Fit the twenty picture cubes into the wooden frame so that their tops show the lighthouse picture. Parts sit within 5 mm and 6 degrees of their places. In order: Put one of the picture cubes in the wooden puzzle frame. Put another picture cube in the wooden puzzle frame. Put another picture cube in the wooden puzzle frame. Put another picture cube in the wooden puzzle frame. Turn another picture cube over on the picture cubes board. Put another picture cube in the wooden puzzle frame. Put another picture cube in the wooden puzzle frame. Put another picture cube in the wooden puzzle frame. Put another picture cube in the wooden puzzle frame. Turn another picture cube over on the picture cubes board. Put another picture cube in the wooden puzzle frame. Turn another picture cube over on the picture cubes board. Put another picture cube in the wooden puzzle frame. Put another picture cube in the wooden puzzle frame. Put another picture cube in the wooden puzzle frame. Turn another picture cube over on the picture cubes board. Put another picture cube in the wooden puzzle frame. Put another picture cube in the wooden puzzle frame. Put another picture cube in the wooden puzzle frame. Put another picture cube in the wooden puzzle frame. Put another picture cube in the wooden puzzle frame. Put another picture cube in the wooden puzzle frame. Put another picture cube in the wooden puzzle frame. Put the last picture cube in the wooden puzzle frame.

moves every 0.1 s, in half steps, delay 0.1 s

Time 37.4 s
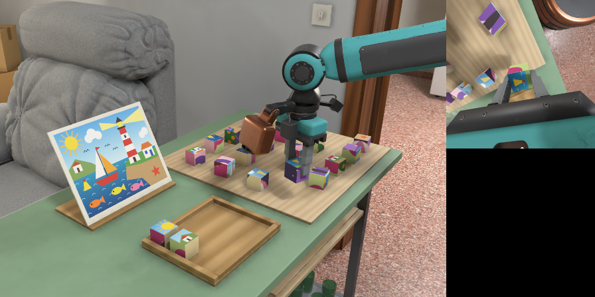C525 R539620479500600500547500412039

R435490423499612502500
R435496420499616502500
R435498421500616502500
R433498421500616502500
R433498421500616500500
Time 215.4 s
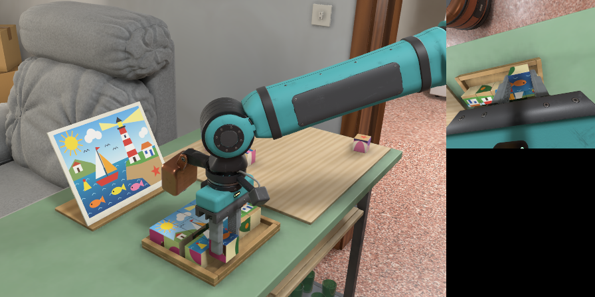C525 R501634426500600500439500420039

R488504511
R487500512
R488498511
R493496508501500502500
R498498504
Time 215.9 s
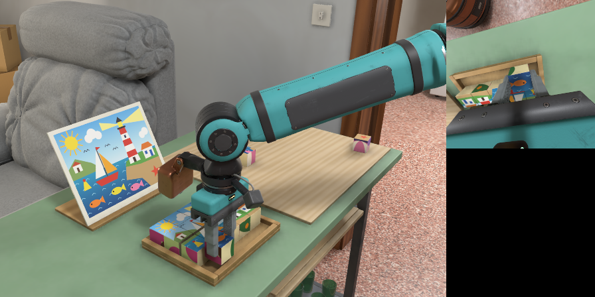C525 R499635427501600500439500420039

R501502502
R500512500
R500518500
R498518494
R494514489
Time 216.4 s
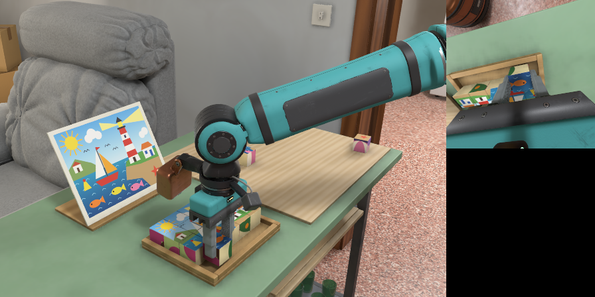C525 R498637428500600500439500420039

R488506481
R486502478
R487498480
R492496486
hold
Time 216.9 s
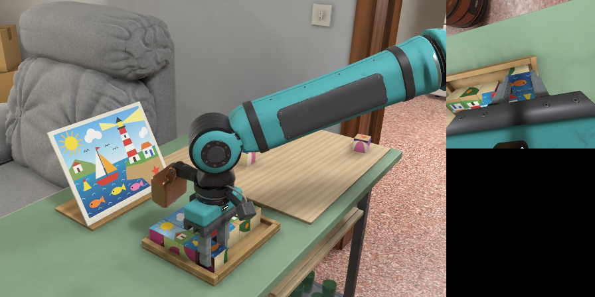C525 R495639424500600500439500420039

hold
hold
R502498499500500500510
R502498499500500500504
R502492499
